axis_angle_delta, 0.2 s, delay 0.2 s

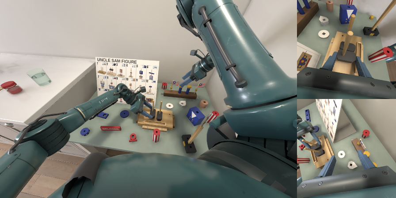R 445 -432 194, 43 36 -83, 65 -76 0, 68. L 412 -203 69, -42 -61 -67, -82 57 0, 56. Base. Head -26 45. Camera 102 -36 532, 63 -31 -71, -44 -90 0

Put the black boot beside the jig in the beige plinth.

left position: 0.0 0.0 -1.6; rotation: 0.55 -0.76 0.35 0.2; gripper: 4.6
base: 0.0 0.0 0.0
